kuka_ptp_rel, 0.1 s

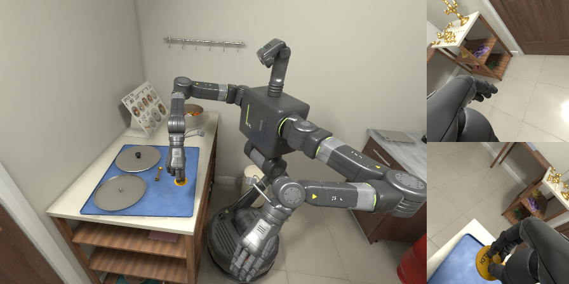R joints 99 21 -104 94 95 -41 2, 460 60 147, 1 0 -100, 33 94 0, 4, tips 14 38 124, 25 56 126, 6 58 125, -10 42 56, -22 42 51. L joints 86 97 -85 124 62 -66 53, 378 453 167, 0 -1 -100, -94 -34 0, 96, tips 15 12 123, 21 -106 124, 4 -106 125, -13 -107 122, -28 -104 102. Torso joints 330. Base. Camera 620 681 747, -37 -75 -55, -91 41 5

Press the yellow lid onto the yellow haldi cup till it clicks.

R: PTP_REL {A1 1.19, A2 4.17, A3 -0.53, A4 4.55, A5 -2.18, A6 -0.14, A7 3.23}
R: GRIP(0.0)
R: SET_index({index_x -0.1, index_y -0.9, index_z -0.9})
R: SET_middle({middle_x 0.1, middle_y -1.9, middle_z -1.7})
